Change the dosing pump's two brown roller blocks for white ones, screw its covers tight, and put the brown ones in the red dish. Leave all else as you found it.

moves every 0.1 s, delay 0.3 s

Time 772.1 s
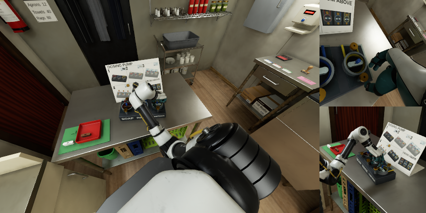C551 R496638366500600500565500576037t514521624i524572625m506572625r490540566l479539559e513631287 E460550

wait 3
B502502504
B506506517
B512512536
B517517552
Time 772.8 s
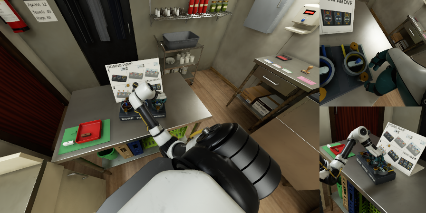C551 R495638366500600500565500576037t514521624i524572625m506573625r490540566l479539559e513631287 E460550

B521521561
B521522563
B519520556
B515515543
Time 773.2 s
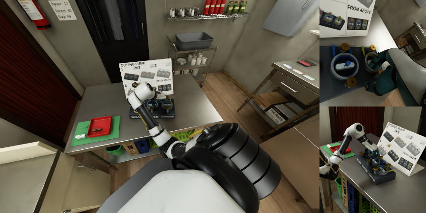C551 R494638366500600500565500576037t514521624i524572625m506573625r490540566l479539559e514631287 E460550

B509508526
hold
hold
hold
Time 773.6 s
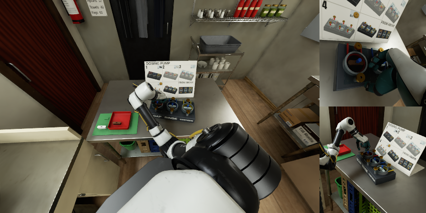C551 R496638366501600500565500576037t514521624i524572625m506573625r490540566l479539559e516631287 E460550

hold
hold
hold
hold
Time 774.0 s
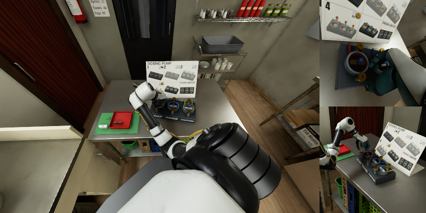C551 R495638366500600500565500576037t514521624i524572625m506573625r490540566l479539559e512631287 E460550

hold
hold
R499498499500503500500t501497500i500503500m500503500
R497497500500505500500
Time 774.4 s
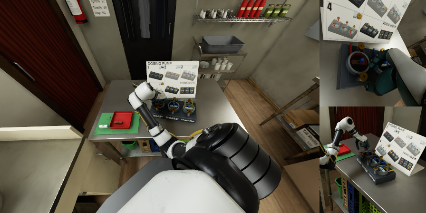C551 R495638366501600500565500576037t514521624i524572625m506573625r490540566l479539559e513631287 E460550

hold
Rt500499500
hold
hold
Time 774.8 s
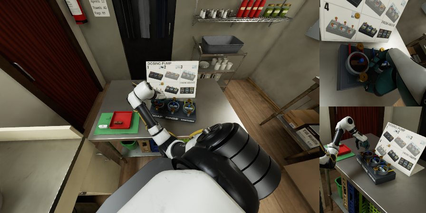C551 R495638366500600500568500574041t515519624i524575625m507575625r490540566l479539559e511631288 E460550

R500506498501513501500
R499514498501525501500
R498517499500522500500
R499515499500511500500
R499512499
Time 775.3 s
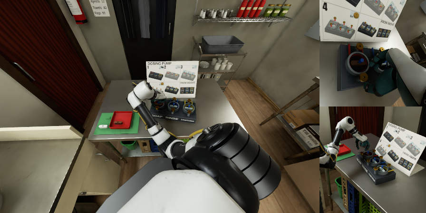C551 R495639366500600500572500569042t515518624i524575625m507575625r490540566l479539559e510630288 E460550

R500509498
R500504498500500500500
R500501498
hold
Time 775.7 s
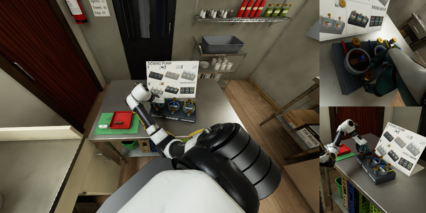C551 R495646366499600500585500553042t515518624i524575625m507575625r490540566l479539559e509630288 E460550

hold
Rt500512500i500488500m500488500
hold
Rt500512500i500488500m500488500
Rt500504500
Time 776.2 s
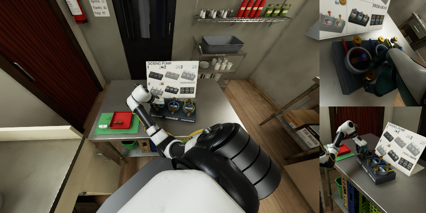C551 R495648366499600500585500553042t515518624i524575625m507575625r490540566l479539559e509630288 E460550

Rt500504499i499498499m500498499
Rt501514495i498493497m499494496r500501498l500500498
Rt502525491i498489496m499489495r500500497
Rt503527490i498487496m499488495l501500497
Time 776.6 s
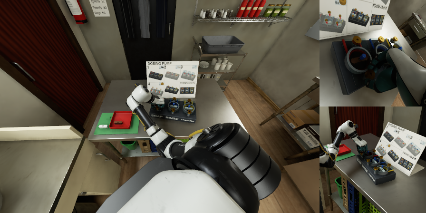C551 R495648366499600500585500553021t515528625i524564626m507564626r490540566l479539559e509630288 E460550

R500498499500488500500i498487496m500487495r500500497
R500498499500465500500t502523492i498488497m500489496r500500497l501501498
R500498499501448500500t501518494i499491497m500491496l500500498
R501498499501442500500r500500497l500500498
R500498499501442500500t501521493i498490497m499490496l500500498
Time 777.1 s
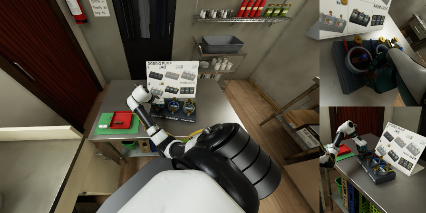C551 R495648366500600500582500557018t516530624i524563625m506563625r490540563l479539556e510630287 E460550

R500498499501442500500t501524491i498488496m499489495r500501497l500501498
R500498499501444500500t501527490i498487496m499488495l500501498
R500498499500446500500l500501498
R499498499500447500500r499501499
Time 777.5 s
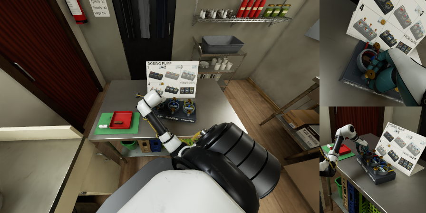C551 R495648367500600500519500598018t516529624i524563625m506563625r491540559l479540554e528635282 E460550

R499498499499447500500t501526490r499501499l500501499
R499498499499449501500
R500499499499450501500
R500498499499451501500m500487494r500501499
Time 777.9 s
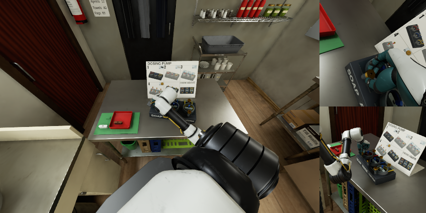C551 R494648366501600501443500582018t516530624i524563625m505563625r490541557l479541552e559626291 E460550

R500498499499451500500
R499498500500450500500
R499498499500448500500
R499498499500445500500
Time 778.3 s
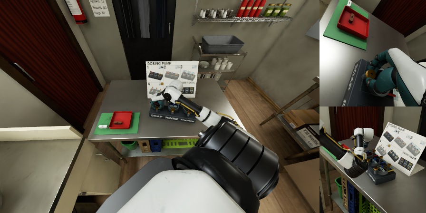C551 R494648366500600501403500525017t515530624i524562625m505563625r490542556l478542551e572610304 E460550

R499498499499449500500t502525491r500501500
R499498498499469500500t502524492m500487495
R499498498t502526490
hold
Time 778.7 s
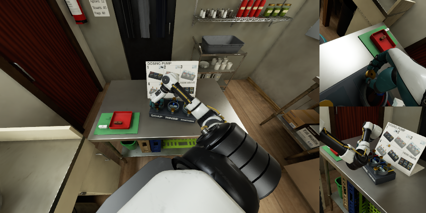C551 R494648366500600501412500453017t515530624i524562625m506563625r490542556l478542551e555612314 E460550

hold
Rt501518494i498492497m500492496
R500499499500505499500t501504499i500498499m500498499
R500499499500524499500t500498500i500502500m500501500
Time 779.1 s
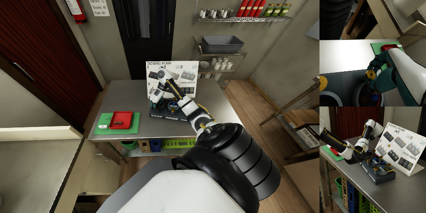C551 R494648366499600500428499431017t515529624i524561625m506562625r490543556l478542551e546612316 E460550

R500499499501545500500t500497500i500504500m500504500
R501499499501553500500t500494500i500507500m500507500r500499501l500500501
R501498499500553501500t501495500i500508500m500507500r500498503l500499501
R499498499500551501500t501497500r500497504l501498505
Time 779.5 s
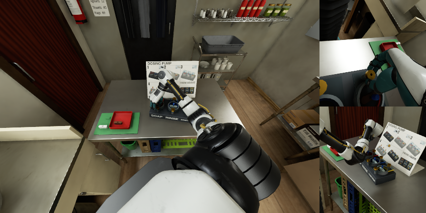C551 R494648366500600500419500441020t514528624i524562625m506563625r490543556l478542551e550612315 E460550

R498498499500551501500i500502500m500501500r500499506l500499503
R498499499501550500500t500501500r500499504l500499503
R498499499501550500500l501498503
R498498500501552500500r500500502
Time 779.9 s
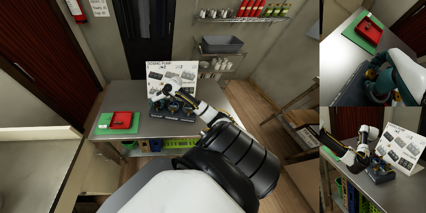C551 R494648366500600500401500510033t515522624i524571625m506571625r490541559l478541553e570609307 E460550

R499498500501553500500r500500502l501499503
R499498500501554500500r500500502
R499499500500555499500r500500502
R499499500500556499500l500501501
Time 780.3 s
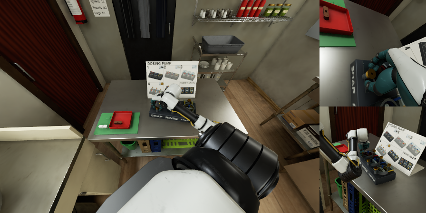C551 R494648366500600499431500573032t515523624i524571625m506571625r490540563l479538557e565621294 E460550

R499499499500558499500
R499499499500559499500
R499498499500559498500
R499497500500558498500
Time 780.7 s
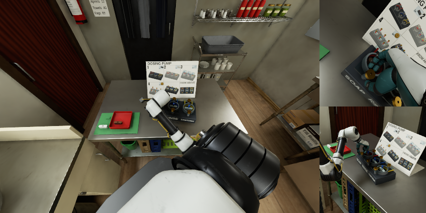C551 R494648366498600500501500600032t515523624i524571625m506571625r490540566l479538559e535634282 E460550

R499497500500543499500
R500497499500521499500
hold
hold
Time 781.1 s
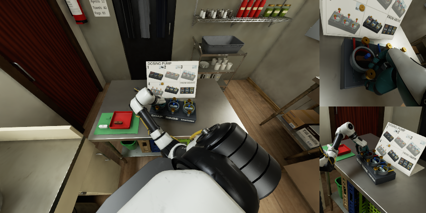C551 R494648366499600500574501567032t515523624i524571625m506570625r490540566l479539559e513632286 E460550

hold
hold
Rt500508500i500493500m500492500
Rt500503500i499499500m500498500
